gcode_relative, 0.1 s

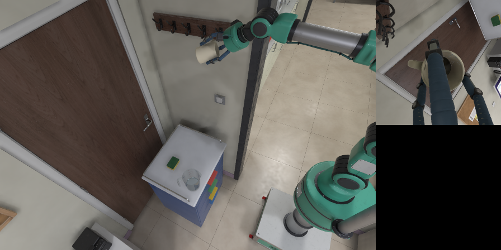R 803 -63 1788, 80 -8 -60, -60 -11 -79, 88. Camera 404 711 2333, 39 -49 -78, -86 -49 -12

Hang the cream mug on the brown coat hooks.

G91 G1 X0.5 Y-3.6 Z5.9 A-0.5 B0.2 C-1.0 S78.0
